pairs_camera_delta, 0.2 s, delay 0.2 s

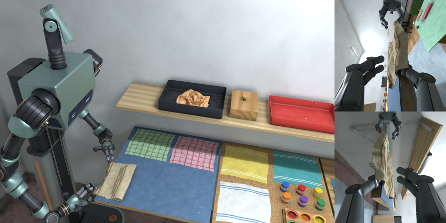R -367 396 1489, 69 -38 61, 5 -82 -57, 28, tips 0 -23 146, 12 22 147, -12 22 147. L -318 280 1661, 28 56 -78, -5 82 57, 25, tips 0 21 144, 12 -21 146, -12 -21 146. Base. Camera 1975, 2 -82 -56

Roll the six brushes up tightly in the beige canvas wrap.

R: position x=+0 y=+0 z=+0 grip=-2 thumb thumb_x=+0 thumb_y=+2 thumb_z=+0 index index_x=+0 index_y=-2 index_z=+0 middle middle_x=+0 middle_y=-2 middle_z=+0 | L: position x=+2 y=+1 z=+0 grip=+2 thumb thumb_x=+0 thumb_y=+1 thumb_z=+1 index index_x=+0 index_y=+0 index_z=+1 middle middle_x=+0 middle_y=+0 middle_z=+1 | base forward=+0 left=+0 turn_left=+0.0
